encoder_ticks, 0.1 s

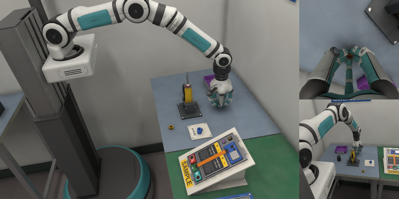R joints 12 73 59 0 48 -88, 721 -145 26, 0 0 -100, 26 97 0, 15, tips 0 -14 147, 15 -4 147, 11 13 147, -9 12 147, -13 -4 146. Torso joints 791. Camera 382 -1022 776, 0 80 -60, 98 -11 -14
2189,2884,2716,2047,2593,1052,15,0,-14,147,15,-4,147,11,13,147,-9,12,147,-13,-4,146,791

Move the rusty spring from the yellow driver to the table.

2189,2884,2716,2047,2592,1052,15,0,-14,147,15,-4,147,10,13,147,-9,13,148,-13,-3,145,791
